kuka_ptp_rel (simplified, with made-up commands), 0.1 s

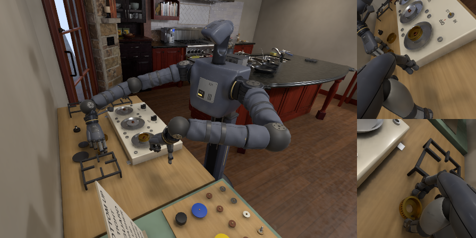R joints 72 31 -74 50 108 -70 -70, 656 -201 22, 0 0 -100, 18 98 0, 48, tips 15 15 124, 23 78 125, 6 79 125, -10 40 66, -22 39 60. L joints 85 46 -84 95 114 -66 -49, 514 123 127, 0 0 -100, 5 100 0, 80, tips 15 1 124, 24 -94 125, 6 -94 125, -10 -40 66, -21 -39 60. Torso joints 673. Base. Camera 885 586 645, -60 -62 -50, -74 67 5

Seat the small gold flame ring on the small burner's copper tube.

R: PTP_REL {A1 -0.05, A2 -0.09, A3 0.03, A4 -0.17, A5 -0.01, A6 0.01, A7 -0.12}
R: GRIP(41.5)
R: SET_thumb({thumb_x 0.0, thumb_y 1.4, thumb_z 0.0})
R: SET_index({index_x 0.0, index_y -1.7, index_z 0.0})
R: SET_middle({middle_x 0.0, middle_y -1.1, middle_z 0.0})
L: GRIP(80.5)
